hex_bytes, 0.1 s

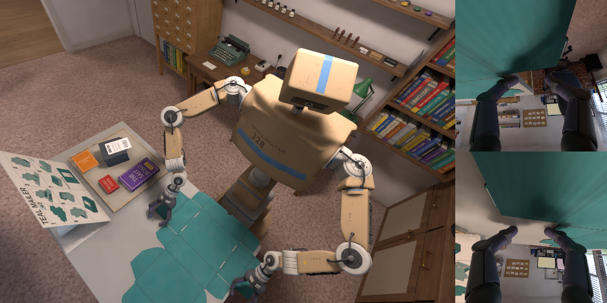R -183 1017 327, -40 71 -57, 84 5 -54, 45, tips 0 -31 146, 0 31 146. L 199 1019 23, -49 72 -49, 67 -5 -74, 44, tips 0 31 146, 0 -29 146. Base. Camera 1932, 12 79 59, 99 -15 0

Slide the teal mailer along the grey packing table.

8478137BC800800800A2D8008008008008008008407F27BF800800800A38800800800800800800800800800
